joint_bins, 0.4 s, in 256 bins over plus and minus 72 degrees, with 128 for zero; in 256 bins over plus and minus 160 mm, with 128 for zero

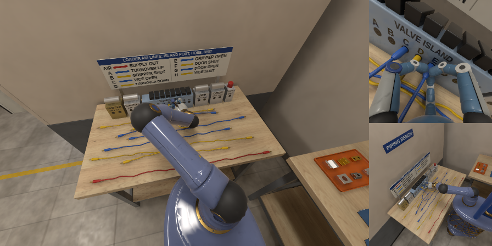R joints -43 64 -50 119 -14 -66 143, 672 62 64, 91 23 -35, 21 -97 -8, 7, tips 0 -13 133, 5 3 126, -13 8 133. Torso joints 544. Base. Head -12 52. Camera 11 136 711, 60 -13 -79, -21 -98 0

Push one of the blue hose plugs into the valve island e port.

127 126 128 133 129 125 126 0 128 128 128 127 127 127 128 128 128 128 128 128 128 128 128
